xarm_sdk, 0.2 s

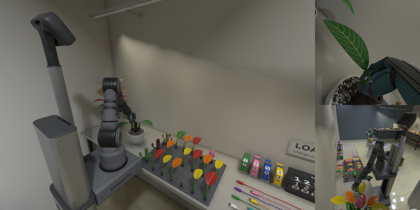R 437 267 173, 0 0 -100, 100 5 0, 9, tips 13 28 104, 21 50 105, 5 49 105. Base. Camera -299 -597 715, 74 59 -34, 62 -78 -2
arm.set_servo_cartesian([437.4, 267.4, 173.0, 179.8, 0.0, 93.1])
arm.set_gripper_position(93)
arm.move_thumb(13.1, 28.1, 104.3)
arm.move_index(20.7, 49.9, 105.3)
arm.move_middle(5.4, 49.2, 105.3)
base.move(0.0, 0.0, 0.0)

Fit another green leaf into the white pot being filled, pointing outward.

arm.set_servo_cartesian([437.5, 267.5, 173.1, 179.8, 0.0, 93.1])
arm.set_gripper_position(228)
arm.move_thumb(13.1, 20.1, 104.3)
arm.move_index(20.6, 57.9, 105.3)
arm.move_middle(5.4, 58.2, 105.3)
